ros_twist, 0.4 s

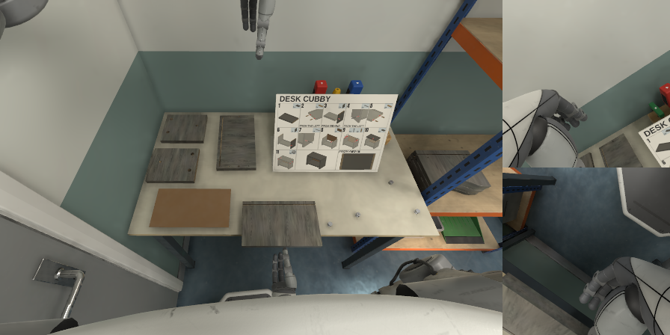R 298 -131 807, 100 -9 0, 0 0 -100, 46, tips 14 20 134, 25 81 135, 6 82 136, -11 83 131. L 670 -76 1308, 0 0 -100, -100 0 0, 104, tips 9 10 133, 25 -112 135, 7 -113 135, -11 -113 131. Base. Head -5 56. Camera 125 -7 1587, 56 -5 -83, -9 -100 0

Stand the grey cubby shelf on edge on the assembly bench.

right_twist: {linear: {x: 0.087, y: -0.008, z: 0.000}, angular: {x: 0.00, y: 0.00, z: 0.00}}
right_gripper: {position: 0.045}
right_thumb: {thumb_x: 0.000, thumb_y: 0.000, thumb_z: 0.000}
right_index: {index_x: 0.000, index_y: 0.000, index_z: 0.000}
right_middle: {middle_x: 0.000, middle_y: 0.000, middle_z: 0.000}
right_ring: {ring_x: 0.000, ring_y: 0.000, ring_z: 0.000}
left_twist: {linear: {x: 0.000, y: 0.000, z: 0.000}, angular: {x: 0.00, y: 0.00, z: 0.00}}
left_gripper: {position: 0.104}
left_thumb: {thumb_x: 0.000, thumb_y: 0.000, thumb_z: 0.000}
left_index: {index_x: 0.000, index_y: 0.000, index_z: 0.000}
left_middle: {middle_x: 0.000, middle_y: 0.000, middle_z: 0.000}
left_ring: {ring_x: 0.000, ring_y: 0.000, ring_z: 0.000}
cmd_vel: {linear: {x: 0.000, y: 0.000}, angular: {z: 0.000}}
head: {pan: 0.00, tilt: 0.00}
